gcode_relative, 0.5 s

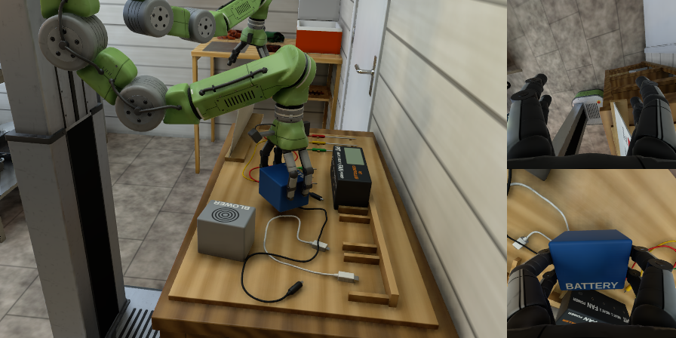R 485 -134 87, 0 0 -100, -59 81 0, 90, tips 19 -53 147, 18 52 147, -18 52 147, -18 -53 147. L 298 612 168, -14 13 -98, 95 -25 -17, 126, tips 18 74 147, 18 -74 147, -18 -74 147, -18 74 147. Base. Camera 515 -992 535, -10 89 -44, 99 13 3

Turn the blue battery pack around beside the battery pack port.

T1 G91 G1 X28.4 Y-22.0 Z21.7 A-0.1 B0.0 C28.1 S74.7
T2 G91 G1 X-0.1 Y0.0 Z0.0
